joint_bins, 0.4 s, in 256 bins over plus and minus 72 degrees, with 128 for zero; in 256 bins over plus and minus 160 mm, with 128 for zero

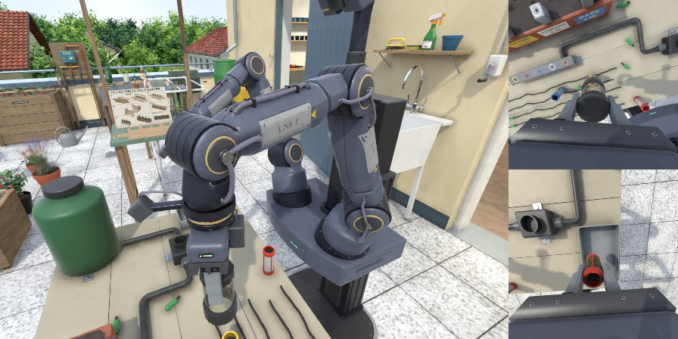R joints -12 19 4 103 -23 65 26, 427 -163 948, 0 0 -100, 0 -100 0, 32. L joints -35 31 -58 70 7 86 139, 500 305 1054, 0 0 -100, -39 -92 0, 51. Torso joints 443. Base. Camera 563 584 1386, -38 -81 -45, -90 43 -1

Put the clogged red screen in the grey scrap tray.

131 127 126 135 127 120 126 65 128 128 128 128 128 128 128 90 128 128 128 128
